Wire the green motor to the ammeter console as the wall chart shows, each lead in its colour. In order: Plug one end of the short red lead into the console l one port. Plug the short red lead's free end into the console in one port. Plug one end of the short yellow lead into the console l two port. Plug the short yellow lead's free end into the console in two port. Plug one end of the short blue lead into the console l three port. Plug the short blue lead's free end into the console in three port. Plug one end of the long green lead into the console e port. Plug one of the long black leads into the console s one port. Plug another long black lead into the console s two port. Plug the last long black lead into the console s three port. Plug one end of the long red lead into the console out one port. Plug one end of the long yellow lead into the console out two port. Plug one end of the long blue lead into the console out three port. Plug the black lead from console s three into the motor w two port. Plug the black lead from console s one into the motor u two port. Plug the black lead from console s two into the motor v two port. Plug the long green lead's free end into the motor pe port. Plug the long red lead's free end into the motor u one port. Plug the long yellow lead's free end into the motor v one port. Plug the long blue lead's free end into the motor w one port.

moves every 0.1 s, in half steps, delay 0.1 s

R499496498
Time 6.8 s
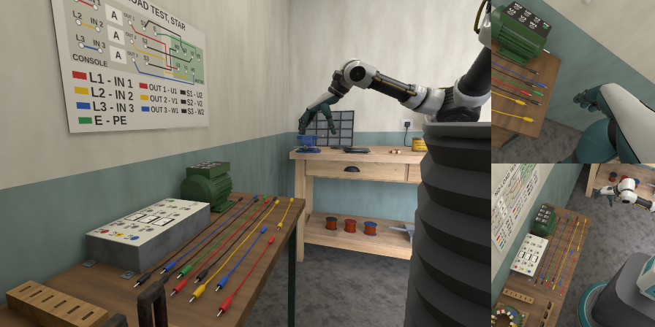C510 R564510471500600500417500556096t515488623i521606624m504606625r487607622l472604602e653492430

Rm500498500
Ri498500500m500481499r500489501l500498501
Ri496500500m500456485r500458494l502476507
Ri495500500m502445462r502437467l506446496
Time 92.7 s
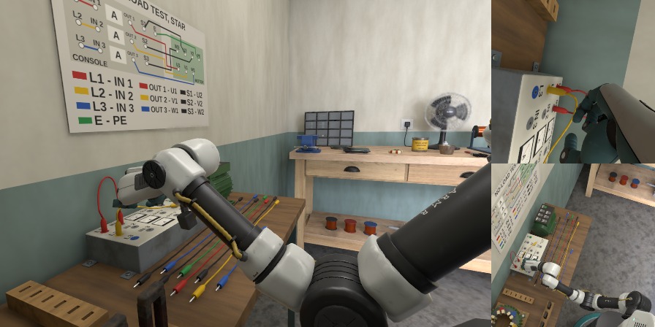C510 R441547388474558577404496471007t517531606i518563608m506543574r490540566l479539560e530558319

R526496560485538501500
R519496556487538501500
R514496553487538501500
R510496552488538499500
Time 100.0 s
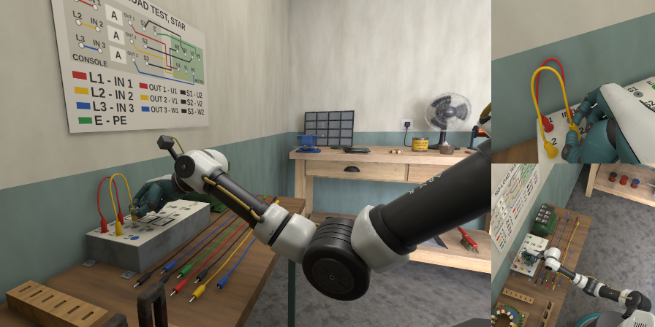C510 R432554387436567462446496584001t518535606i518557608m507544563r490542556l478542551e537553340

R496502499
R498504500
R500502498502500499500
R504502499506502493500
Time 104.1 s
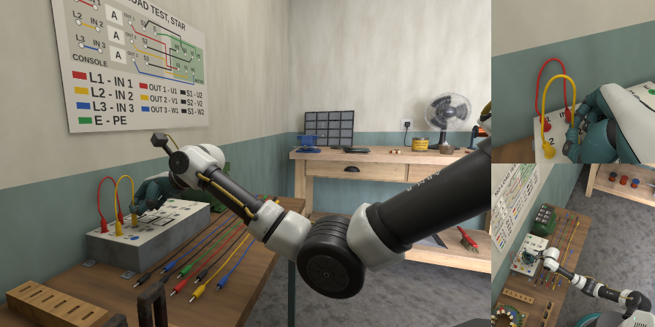C510 R432553387440572465446495584000t518539606i519550607m507543572r490540564l479539558e534552339

R501506496t504526480m500500497r500500497
R501516496m500500497l501500498
R501526496m500500497r500501497l500500498
R501534496m500500497l500500498
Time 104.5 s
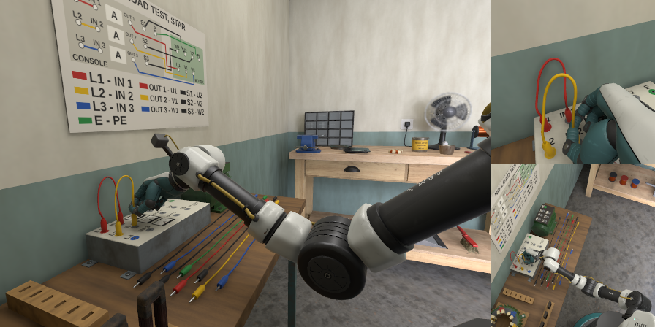C510 R432553387439571466446494584000t519540605i520550606m507543568r490540560l479540555e535552338

R500542498i506477480m500500497r500501497l500500498
R500546500m500500497r500501497l500501498
R502546500m500501498
R504548499t503525482m500501498l500501499
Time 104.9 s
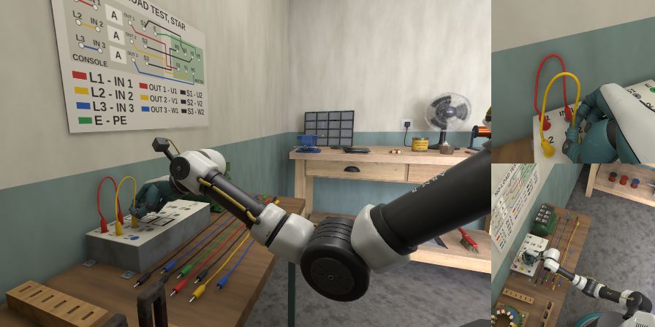C510 R432555387438571466446493584000t519540604i520550606m507544564r490542557l478541552e535553338

R507550498m500501499r500501499l500501499
R505550495
R505550495i506477482r500501499
hold
hold
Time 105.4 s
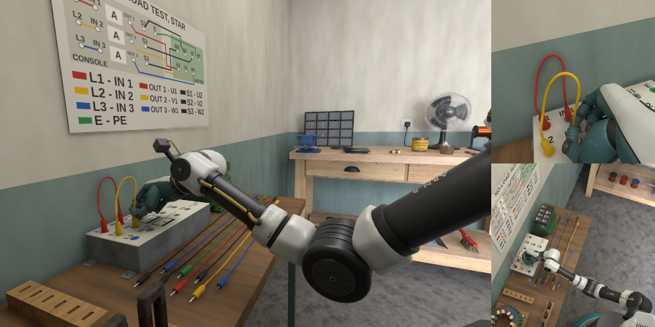C510 R432555387438571466446492584000t520540604i520550605m507545563r490542556l478542551e535553338

R503540497t502522485i505480485m500500501r500500501
R502530499t500511494i502492494m500498503r500500503l501498502
R504514501t499496502i499507501m499500506r500498508l501497505
R509500506t498491502i498513502m499499506r500499506l501498508
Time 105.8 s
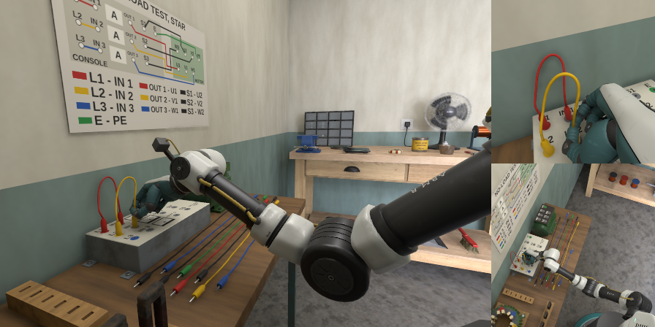C510 R432555387439571466446494584000t519540604i520551605m507544565r490542558l478540552e535553339

R516492512t498489503i498514503m500500505
R524486512t496489503m500500502r500500502
R534478504500498500500t498495502i499503501m500500502r500500502
R542474496502494499500t499500500i500499500m500500504
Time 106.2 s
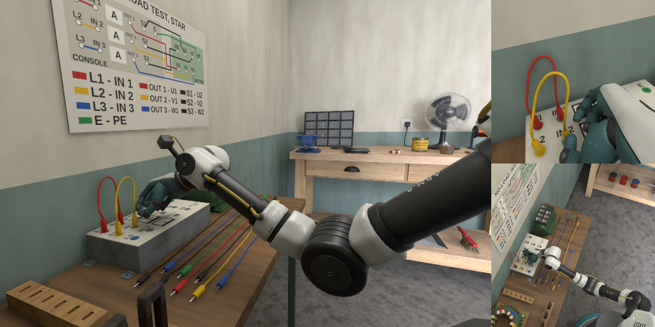C510 R435554390440572465446496584010t517529607i518565608m506544570r490541564l479539559e537553341

R556486481505486495500t500502500r500500502
R572500466511478490500r500499501
R586516453512472486500t501501500
R593524449512468486500
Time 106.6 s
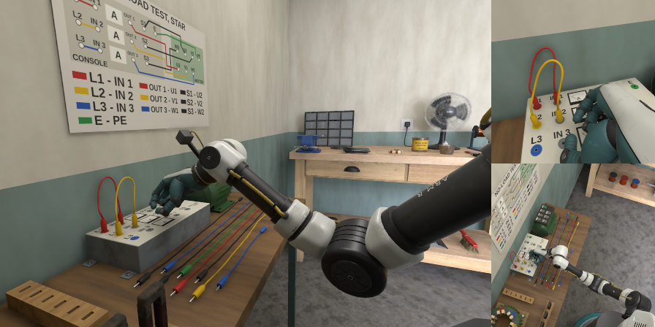C510 R448552385448577463437494577008t517531607i518564608m506543574r490541566l479539559e546556344

R596528445512468486500
R596528444514466485500
R594528443514466485500
R594528443512468486500
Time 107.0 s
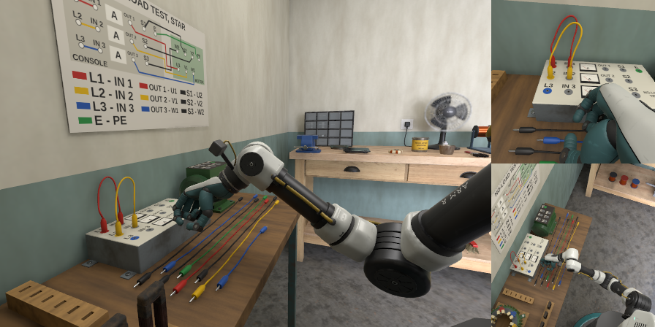C510 R468559375464585461421495561007t518531607i518564608m506543574r490540566l479539559e566560349

R594528445512468486500
R587526449512470486500
R565520461509476490500
R544512474504484493500
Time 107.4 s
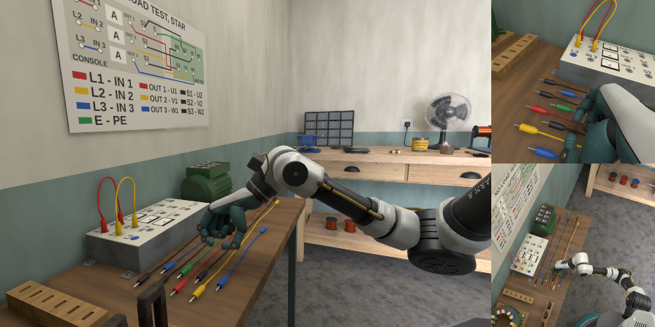C510 R488565364482591463409498541007t518531607i518564608m506543574r490540566l479539559e592554357

R520504486
hold
hold
R500498498
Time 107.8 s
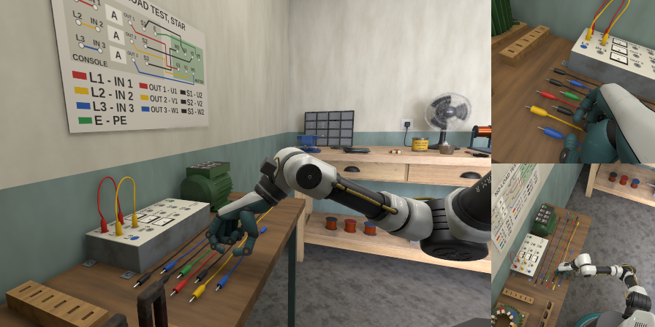C510 R491566362484591463408500538007t518531607i518564608m506543574r490540566l479539559e596552359

hold
hold
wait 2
R500498500
hold
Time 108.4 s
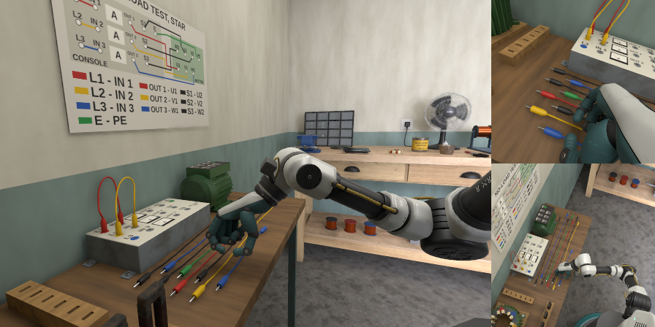C510 R491566362484591463408500538007t518531607i518564608m506543574r490540566l479539559e596552359

hold
hold
R498504491
R496512484
R491524477502502500500
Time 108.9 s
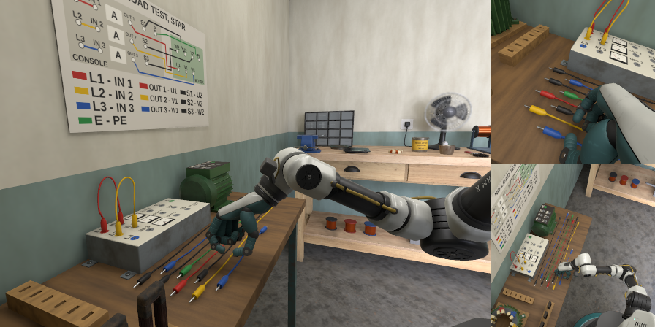C510 R491567362484591463408500538007t518531607i518564608m506543574r490540566l479539559e596552358

R488530472
R490534475
R494530482
R498526491
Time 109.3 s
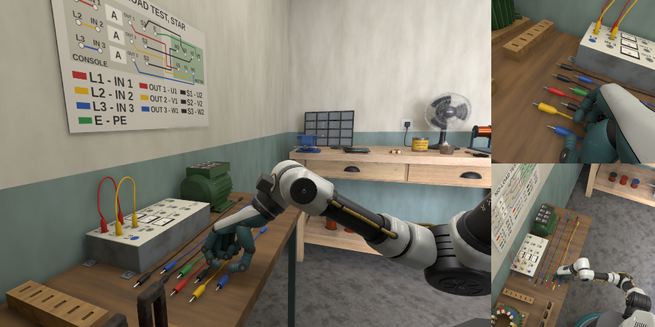C510 R489574357484592463408499539007t518531607i518564608m506543574r490540566l479539559e590564346

R501522496
R500516498
R500510498t500504500i501495500
R500508498
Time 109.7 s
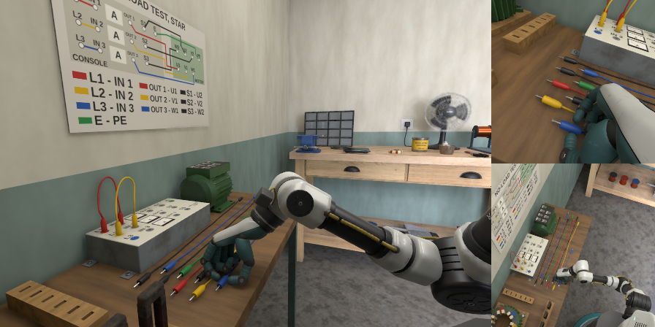C510 R488578357484592463408499539007t518531606i518564608m506543574r490540566l479539559e590565343

Ri500495500
R500508498i500495500
Rt499502500i500495500
Rt499502500
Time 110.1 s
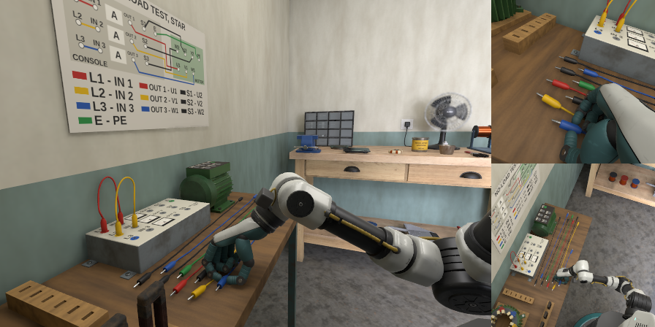C510 R488578357483592464408499539002t519534606i518559608m506543574r490540566l479539559e590565343

Rt499502499i501497499m500500499
Rt499506497i501493497m500500497r500500497l500500498
R501506496t500512494i502488493
R501498496t501518490i503483489m500500497r500500497l501500497
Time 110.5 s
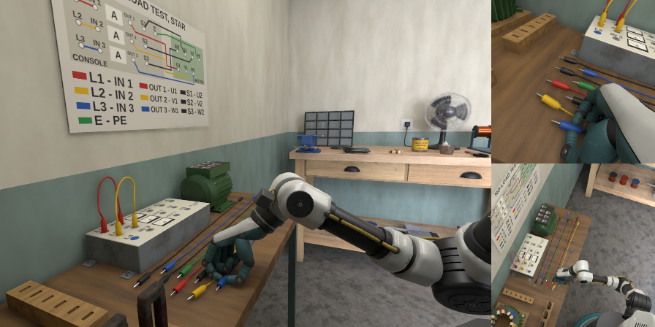C510 R488578357483592464408499539000t518535605i519557607m506543572r490540564l479539558e590565343

R500484498500500498500i504483489m500500497r500500497
R500464502504498499500t502518489i504483489m500500497l501501498
R495444511510494500500t502516490i503484490m500500497r500500497l500500498
R490430522518490500500t501512493i502488493m500500497r500500497l500500498
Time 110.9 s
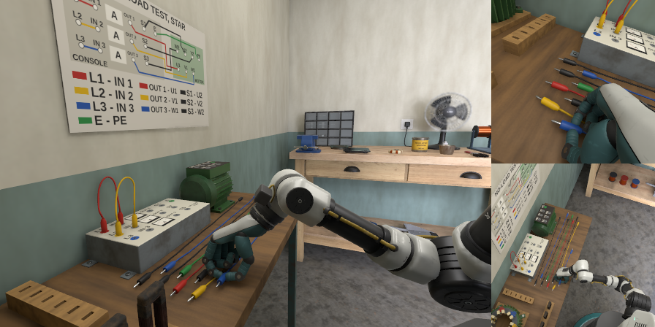C510 R488576357484592465408499539000t518536605i519556607m507543569r490540561l479539556e589564345

R485420535527486500500t501508496i502492496m500500497l500500498
R481414543531482501500m500500497r500501497l500501498
R479412550533480502500m500500497l500501498
R476412554535480500500m500501498l500501498
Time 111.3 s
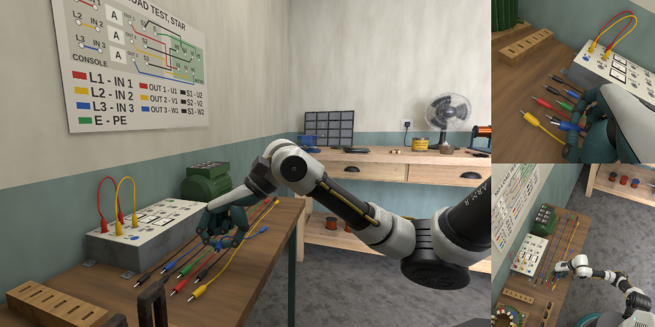C510 R486561365486597479405493529000t518536606i521556607m507544565r491540558l479540553e581559353

R476412556535480500500m500501498r499501499
R473412557534480502500
R474412562534480502500m500501499r499502499l500501499
R474412562533482502500t501509495i500490495
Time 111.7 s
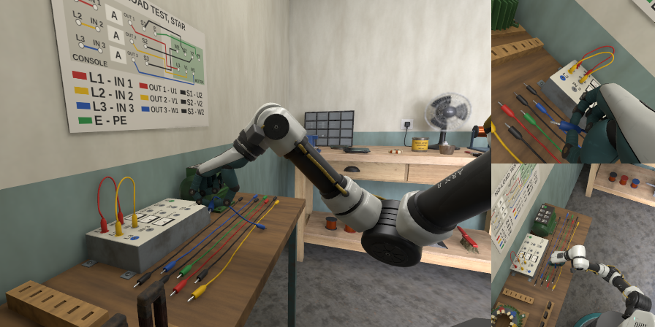C510 R481543378487599501402487513000t518536606i520556607m507545563r490541556l478541551e568552359

R476416562531484501500t502511494i501489494
R477418560529484501500t502513492i502487492
R478426556527486500500t502515491i503485490
R477436552522488501500t502517490i500484489
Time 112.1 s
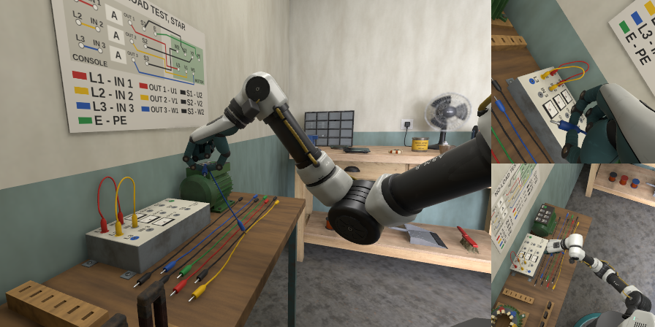C510 R475527392485597520401485497000t518536606i522556608m507545562r490543556l478542551e554542363

R475448550520488501500t502518489i503482487
R474456547520490501500
R468464546520490501500
R460472544520490503500
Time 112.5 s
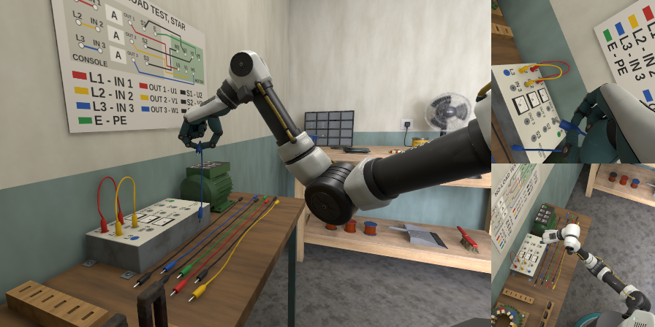C510 R470516404483593533402486487000t518536606i519556608m507545562r490543556l478542551e543534364

R456484536518490502500
R453498525518490500500
R455516505520490501500
R459532484520490501500
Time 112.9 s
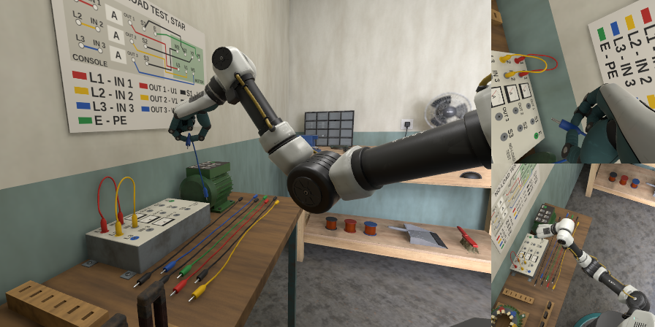C510 R460513413479587544403489477000t518536606i519556608m507545562r490543556l478542551e533528360

R466548463520490503500t502517490i504483488
R468558445520488503500t501512493i503487491r500501499
R468566430520488501500t500508496i502491494m500500499
R466572421520488501500
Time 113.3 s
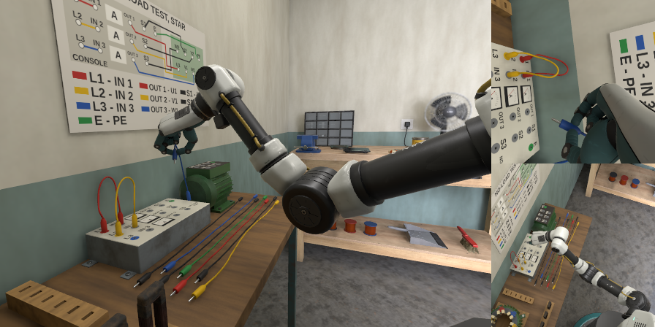C510 R452524405474580554406491468000t518536606i519556608m507545562r490543555l478542551e532540350

R463572417520488501500
R461572416520488501500m500500501
R461570418520488501500
R459566424518490500500
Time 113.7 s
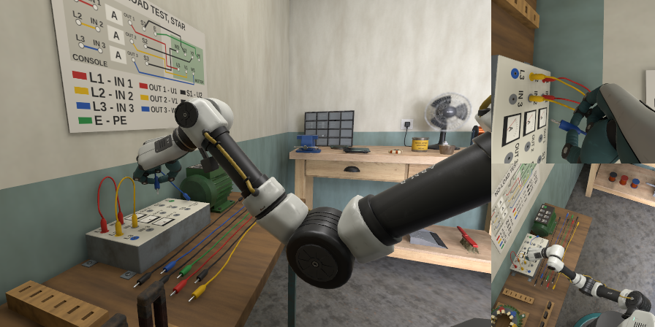C510 R445537391469573561409495460000t518536606i519556608m507545562r490544555l478542550e530550337

R464554437515492499500
R474538454510494500500
R486520474
R495506488502498500500
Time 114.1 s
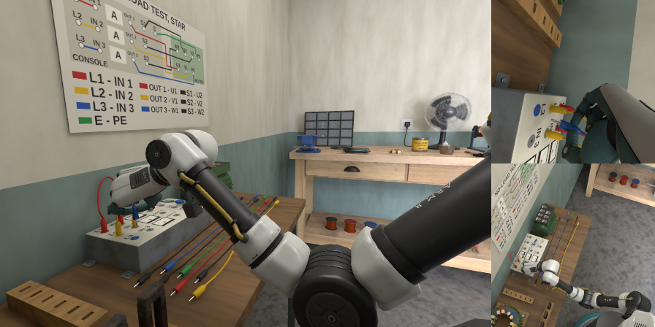C510 R437549379466566567411500454000t518536606i519556608m507545563r490544555l478542550e529556321

hold
hold
hold
hold
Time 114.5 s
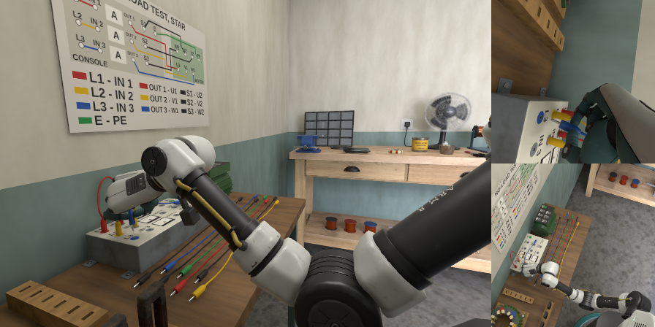C510 R436550378465565567412500453000t518536606i519556608m507545563r490544555l478542550e529556320

hold
hold
R503494497
hold
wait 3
